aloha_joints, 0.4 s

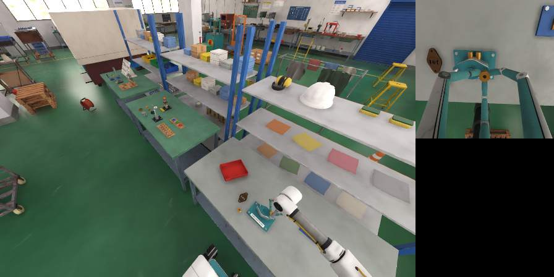R joints 83 29 -92 107 82 -86 -161, 545 -37 984, 0 0 -100, -51 -86 0, 23, tips 0 -18 199, 15 9 198, -16 9 199. Torso joints 459. Base. Camera 37 52 1987, 50 50 -71, 71 -71 0
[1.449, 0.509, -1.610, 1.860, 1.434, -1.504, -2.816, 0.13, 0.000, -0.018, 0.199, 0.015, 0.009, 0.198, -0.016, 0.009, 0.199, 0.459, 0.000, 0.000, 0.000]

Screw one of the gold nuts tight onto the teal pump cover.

[1.436, 0.506, -1.618, 1.856, 1.419, -1.494, -2.817, 0.05, 0.000, -0.009, 0.196, 0.005, 0.003, 0.195, -0.004, 0.001, 0.195, 0.459, 0.000, 0.000, 0.000]
